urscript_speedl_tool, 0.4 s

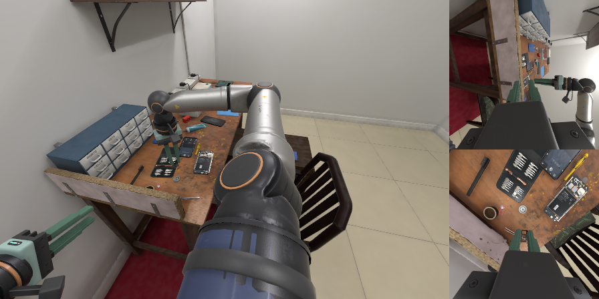R -184 447 458, -1 100 1, 89 1 46, 13. L -321 381 204, 7 45 89, 8 -89 45, 18. Camera 592, 0 65 76, 100 0 0

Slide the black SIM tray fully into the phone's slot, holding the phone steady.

speedl(in_tool([-0.078, -0.138, -0.118, -0.01, 0.00, 0.61]), a=5) # right
rq_move(224) # right
speedl(in_tool([-0.076, 0.031, 0.123, -0.97, 0.04, -0.10]), a=5) # left
rq_move(197) # left
